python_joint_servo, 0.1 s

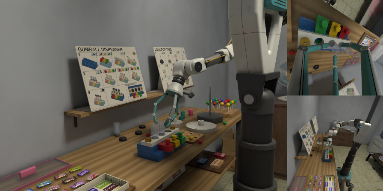R joints 65 48 -99 126 65 -47 -9, 412 14 927, 0 54 -84, 1 84 54, 50, tips 0 -31 199, 27 16 200, -27 16 200. Torso joints 501. Base. Camera -308 808 1235, 72 -68 -16, -69 -72 -4
arm.servo_j([1.131, 0.837, -1.728, 2.201, 1.127, -0.814, -0.157])
arm.gripper.move(0.050)
arm.move_thumb(0.000, -0.031, 0.199)
arm.move_index(0.027, 0.016, 0.200)
arm.move_middle(-0.027, 0.016, 0.200)
torso.move(0.501)
base.move(0.000, 0.000, 0.000)

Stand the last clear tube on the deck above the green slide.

arm.servo_j([1.137, 0.877, -1.713, 2.239, 1.115, -0.813, -0.128])
arm.gripper.move(0.051)
